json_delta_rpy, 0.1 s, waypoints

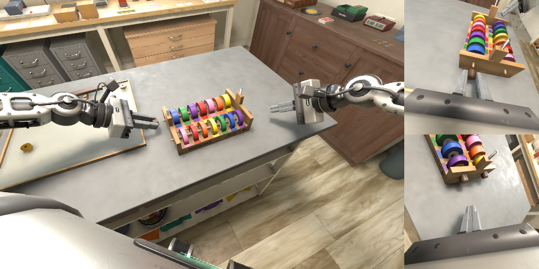R 555 -76 59, 29 66 -69, 68 37 64, 0. L 397 275 43, 54 -61 -58, -75 -66 0, 19. Base. Head 18 52. Camera 112 23 428, 59 19 -79, 31 -95 0

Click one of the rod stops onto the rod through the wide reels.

{"right": {"position": {"x": 27.7, "y": 51.4, "z": -7.0}, "rotation": {"roll": 0.2, "pitch": -1.5, "yaw": 6.6}}, "left": {"position": {"x": -0.4, "y": -0.2, "z": 0.0}, "rotation": {"roll": 0.1, "pitch": 0.2, "yaw": 0.0}, "grip": 0.00}, "head": {"pan": -0.1, "tilt": 0.0}}
